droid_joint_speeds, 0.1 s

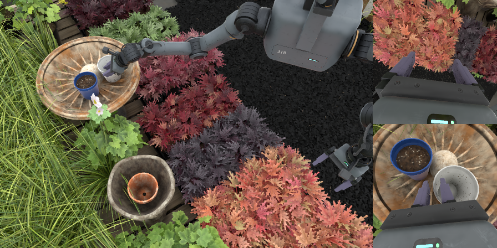R joints -4 36 53 93 -21 -79 -142, 314 -837 1064, 14 -69 -71, -92 -35 16, 28. L joints 134 24 -130 77 -61 46 -68, 608 176 1293, 14 -24 -96, -58 -80 12, 94. Torso joints 497. Camera 1124 -131 2287, -47 -17 -87, -34 94 0

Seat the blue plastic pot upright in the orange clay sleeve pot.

[0.00, 0.00, 0.00, 0.00, 0.00, 0.00, 0.00, 0.61, 0.00, 0.00, 0.00, 0.00, 0.00, 0.00, 0.00, 0.00, 0.000]
